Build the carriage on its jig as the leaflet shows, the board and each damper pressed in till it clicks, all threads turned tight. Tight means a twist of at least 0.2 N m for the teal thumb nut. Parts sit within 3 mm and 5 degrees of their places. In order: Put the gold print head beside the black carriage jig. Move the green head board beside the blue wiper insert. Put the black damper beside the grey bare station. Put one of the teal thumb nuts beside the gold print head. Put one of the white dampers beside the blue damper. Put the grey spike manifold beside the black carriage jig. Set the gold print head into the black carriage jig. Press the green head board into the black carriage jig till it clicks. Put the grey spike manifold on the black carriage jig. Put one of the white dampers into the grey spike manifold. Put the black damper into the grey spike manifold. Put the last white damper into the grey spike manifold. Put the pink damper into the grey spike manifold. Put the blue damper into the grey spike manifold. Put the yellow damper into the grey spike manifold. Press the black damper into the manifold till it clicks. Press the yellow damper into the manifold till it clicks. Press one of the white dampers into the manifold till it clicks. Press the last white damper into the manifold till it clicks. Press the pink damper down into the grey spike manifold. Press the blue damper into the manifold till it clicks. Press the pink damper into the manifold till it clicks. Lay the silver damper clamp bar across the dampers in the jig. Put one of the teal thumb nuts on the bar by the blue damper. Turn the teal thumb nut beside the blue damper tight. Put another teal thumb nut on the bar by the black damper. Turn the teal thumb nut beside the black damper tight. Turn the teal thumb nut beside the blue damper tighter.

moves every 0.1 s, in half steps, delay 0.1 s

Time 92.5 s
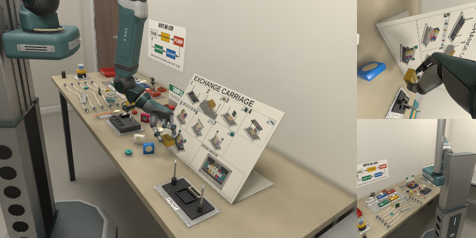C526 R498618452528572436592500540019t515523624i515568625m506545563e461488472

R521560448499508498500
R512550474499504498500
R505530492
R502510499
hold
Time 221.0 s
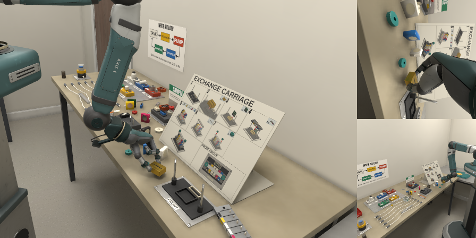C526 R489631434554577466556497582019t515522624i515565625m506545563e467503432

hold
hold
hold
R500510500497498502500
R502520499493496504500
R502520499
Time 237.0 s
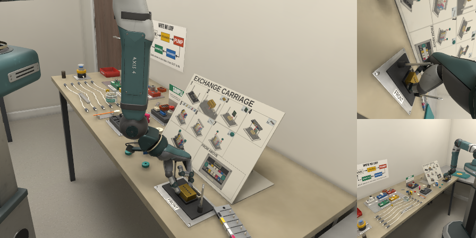C526 R513631409531586458581499558018t515523625i515567625m507545562e470496411

R498500497
R498500497
hold
R498508501
R498514501
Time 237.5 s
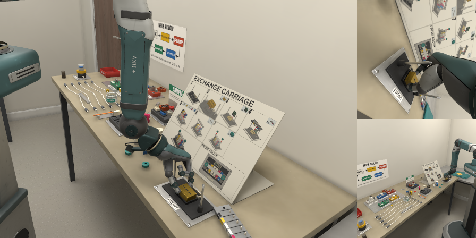C526 R513630408531585458581499559018t515523625i515567625m507545562e469496410

R498516504
R496516505
hold
R498514501
hold
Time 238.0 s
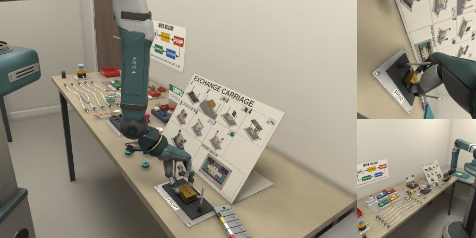C526 R513631409531586459581499558018t515523625i515567625m507545562e470496411

R497514499
R497512499
R497506499
R496500498
hold
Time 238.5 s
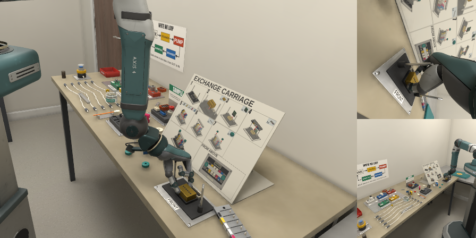C526 R513631408531585458581500558018t515523625i515567625m507545562e469496411

R497504499
R497508502
R497514502
R498516504
R497516507
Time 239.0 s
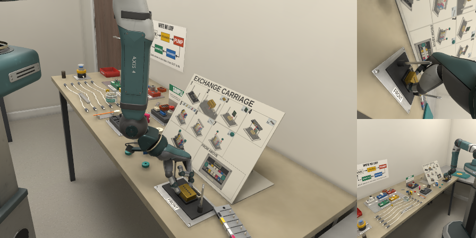C526 R513631408531585458581499558018t516523625i515567625m507545562e469496410

hold
hold
hold
R498514501
R498510501
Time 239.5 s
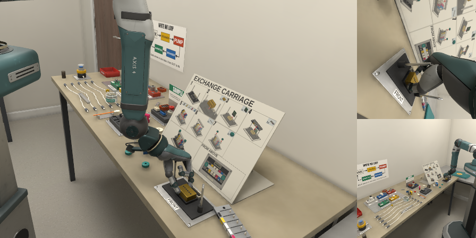C526 R513631409531586459581499558018t514523625i515567625m507545562e470496411

R497496499
R498484501
R500480500500498500500
R500482500499500503500
R499490498
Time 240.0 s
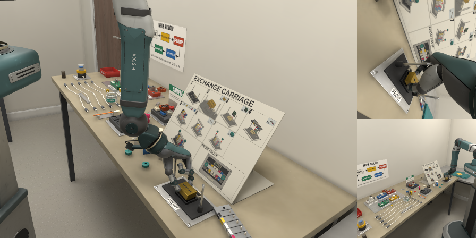C526 R513628408531585458581500559018t515523625i515567625m507545562e469494411

hold
hold
hold
R500504500502500499500
R501506502502502496500
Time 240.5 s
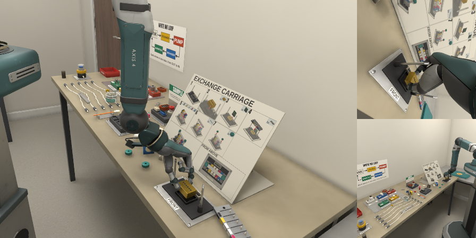C526 R513627408530586458581500559018t515523625i515567625m507545562e468492410

R501508502
R500510500501500494500
R498512501
R500510500
R502506499500500500500
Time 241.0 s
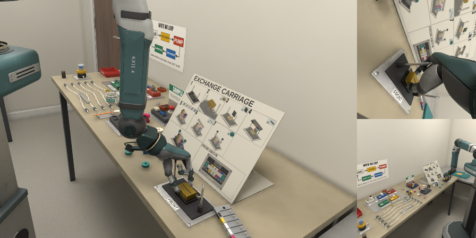C526 R513630409533585459581497558018t515523625i515567625m507545562e469496411

R501504497t503514497
R501506497
R500510500
R498514501
R498516501
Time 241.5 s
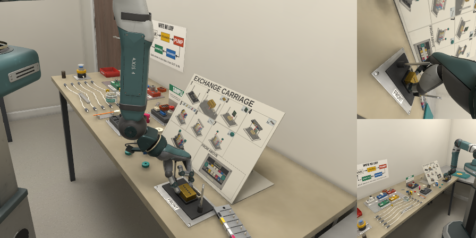C526 R513631408532585459582497558018t516523625i515567625m507545562e470497410

R498516501
Rt501514497
hold
hold
R499508498
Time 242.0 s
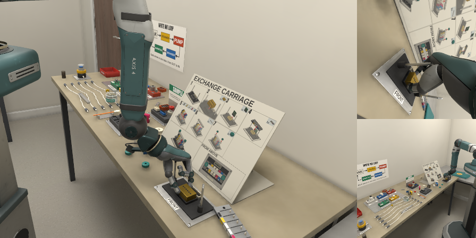C526 R513631409532585459582498558018t515523625i515567625m507545562e470497411

R499502498
R497502499
hold
R497510502
R497514502
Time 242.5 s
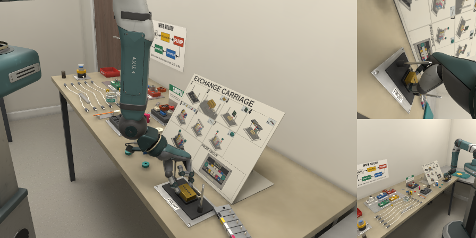C526 R513630408532585458582498557018t515523625i515567625m507545562e469496410

R498516504
R498516504
R498516504
hold
R497514499
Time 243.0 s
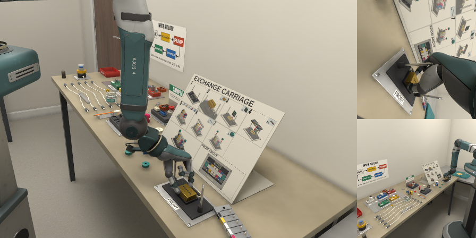C526 R513631409531586459582497557019t514522625i515566625m507545562e470497411

hold
R497512499
R497508499
R496504498
R496504500
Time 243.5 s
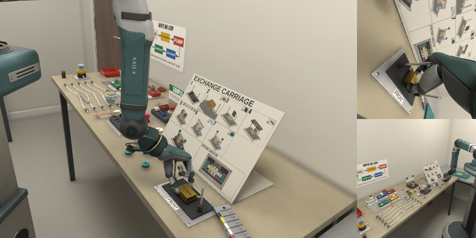C526 R513631408531586459582498557018t515523625i515566625m507545562e470496410

R496506500
R497510502
R495514503
R497516507
R498518508
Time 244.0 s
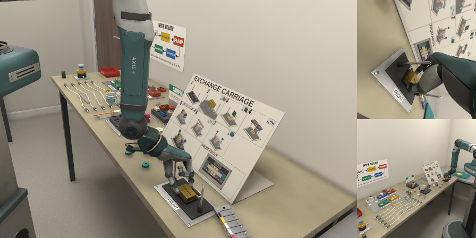C526 R513631408531586459582498557018t515523625i515567625m507545562e470496410

R497516507
hold
R497514502
hold
R497512499
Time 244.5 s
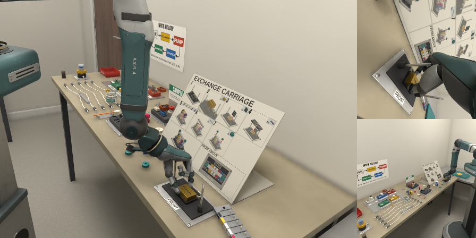C526 R513631409531586459582498557019t513522625i515566625m507545562e470497411

R497506499
R497502499
R497502499
hold
R498508504
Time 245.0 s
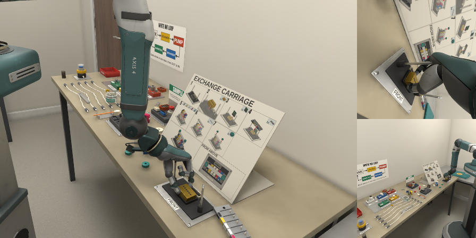C526 R513631408531585459582498557018t515523625i515566625m507545562e469496410

R498514504
R496516505
R497516507
hold
hold
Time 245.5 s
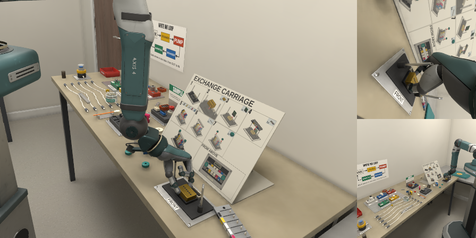C526 R513631409531586459582498557019t514522625i515566625m507545562e470497411

R497514502
hold
R498510501
R498496501
R498482501
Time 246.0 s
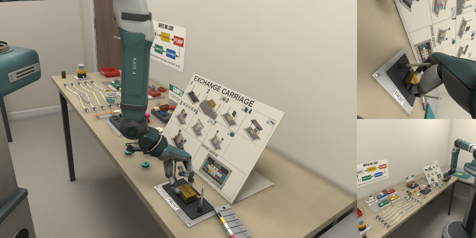C526 R513631409531586459582498558019t514522625i515566625m507545562e470497411

R498480501501500490500
R497484502501502487500
R497492502502502492500
hold
hold
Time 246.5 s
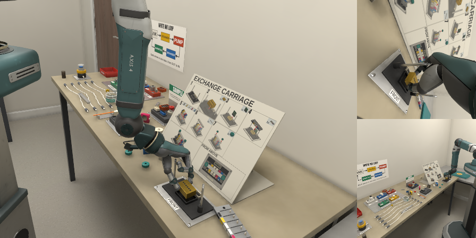C526 R513627409536584460582492557019t515522625i515566625m507545562e469495411

R500492500
R500480500
R503460505500498500500
R506444513498496501500
R513436539495488503500
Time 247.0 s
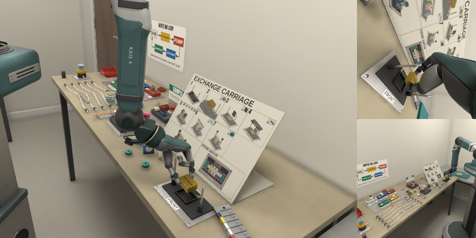C526 R513621410536584460581492558019t515522625i515566625m507545562e468491411

R515438569493478504500
R499464591492474503500
R475496602494470502500
R453526597494472499500
R438546585497474495500
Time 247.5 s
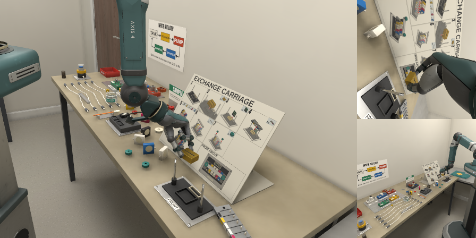C526 R512612430543582463567498574019t515523625i515566625m507545562e462479422

R438562566498478494500
R445568552500484496500
R467560533501490497500
R485548517
R493528507t500514497
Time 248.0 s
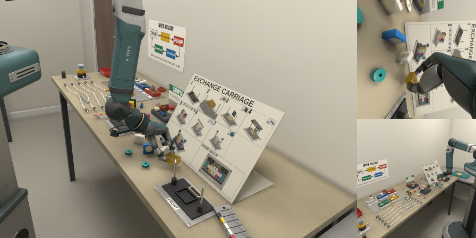C526 R500628444551580469555497584018t515523625i515566625m507545562e465495436

R497508502500500500500
hold
R500500500500500500500
R500502500
R501510502498498501500
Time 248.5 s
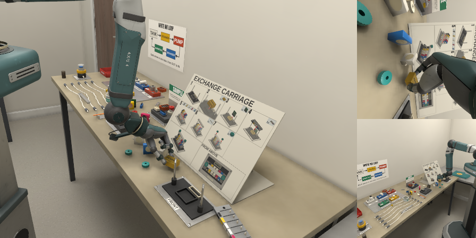C526 R499630444551580470555497584018t514523625i515566625m507545562e465499437

R499520503498498504500
R498520501
R500514500
R500510500
R500506500
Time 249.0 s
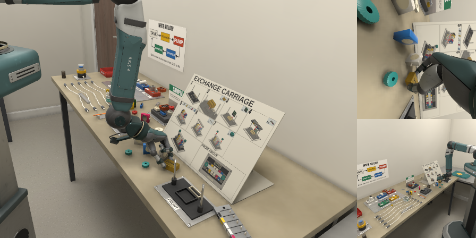C526 R499635445550581469554498584018t514523625i515566625m507545562e466502437

R502502499504506507500
R502500499508512512500
R502500499505508508500
hold
hold
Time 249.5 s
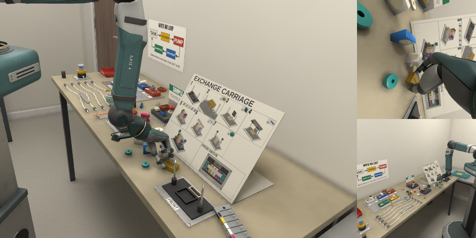C526 R499635445544584470558498581018t513523625i515566625m507545562e466501437

R502500499t501507499i501494499
R502498499t500501500i500499500
Rt500498500i500502500
R500496500t500496500i500504500
R500490500t500490500i500511500m500499503
R502480499t501491500i500511500m500498507
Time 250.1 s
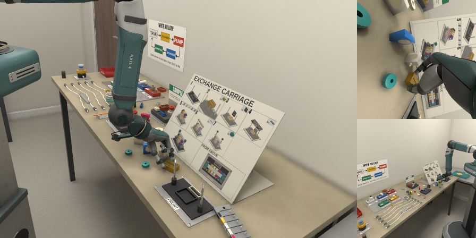C526 R499634445544584470558498581023t513520625i515570626m507545562e466500436

R509468492500502500500t502496500i500507500m500499509
R518462484498504501500m500499507
R522482479498506501500t501502500m500501505
R519506481
R512512490m500501502
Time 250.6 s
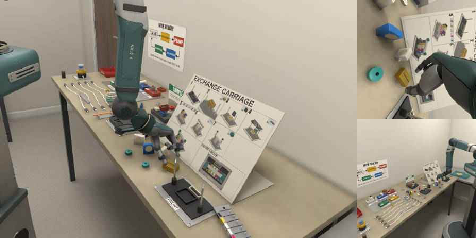C526 R503629441543584468561499579032t515514625i515579626m507544573e465494433

hold
R499500498500500500500
hold
hold
hold
R503514501499498498500t500505500i500495500
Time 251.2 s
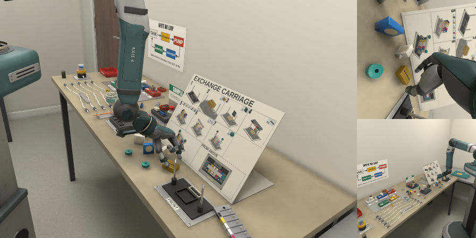C526 R504629440543584467561500579032t515515625i515579626m507544574e466495432

R503528501496496498500
R501526502496496498500t500505500i500494500
R501518502t500505500i500494500
Rt500505500i500494500
Rt500505500i500494500
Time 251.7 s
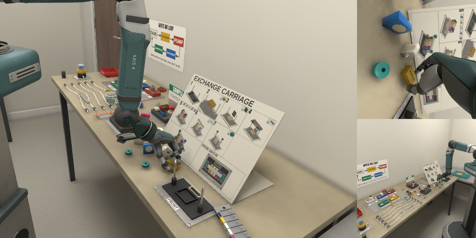C526 R504634441545583467559500580024t515520625i515572626m507544574e467500433

Rt500505500i500494500
Rt500503499i500496499
Rt500507498i501493498m500500498
Ri501493498m500500497
Rt500509498i501492498
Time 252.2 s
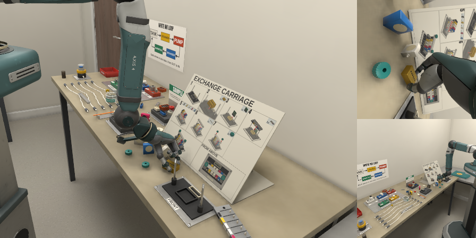C526 R504635441545583467559500580019t515523625i515568626m507544574e467500433

R500492500t501513497i502488497m500500497
R500482500t501514497i502487497m500500497
R508468495500502500500m500500497
R519456485499504503500i501486496m500500497
R544454469498510508500
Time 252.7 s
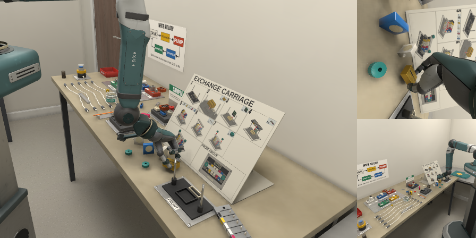C526 R505631440545583466560500580017t515524624i516568626m507544569e466497432

R566458451499516513500m500500497
R572464430500520512500
R561472413501524509500i502487497m500500497
R533486403501524502500
R503498398502524496500
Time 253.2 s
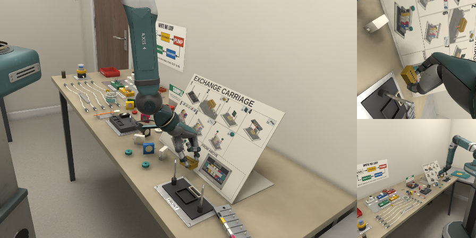C526 R520621425531586460571506570018t515524624i515567625m507544565e465486421

R483510406503522491500
R475520424502518489500
R480530451500510493500
R490534478500504496500
R496524491m500501499
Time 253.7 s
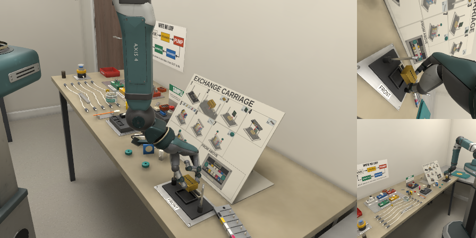C526 R517624404529585457582500557018t515524624i515567625m507544564e468490408

R498508497
R500500500500500500500
hold
hold
R500500500
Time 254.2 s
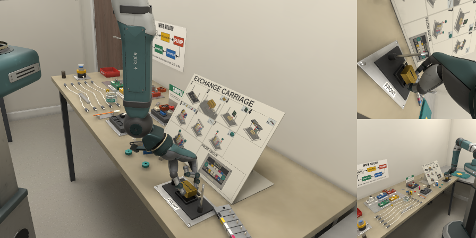C526 R516628403530585456583500556018t515524624i515567625m507545563e469493407

R499504498
R499506498
R500508500498498501500
R500510500
R498510501500500500500
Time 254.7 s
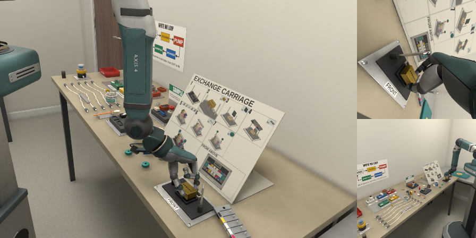C526 R516629403530585456582500557018t515524624i515567625m507545563e469494407

hold
R499502503
R499504503
R500506500
R501510497
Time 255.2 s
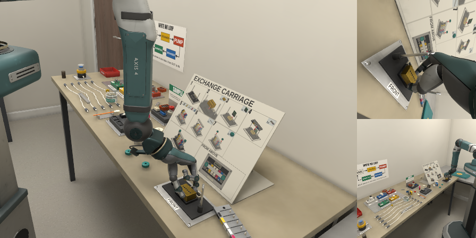C526 R516631403530585456583500556018t515524624i515567625m507545563e470497407

R499510498
R500506500
R500502500
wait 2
Rt500507499i501493499
R500500500t501500500i500499500
R500498500t500498500i500502500
R500496500t500496500i500504500
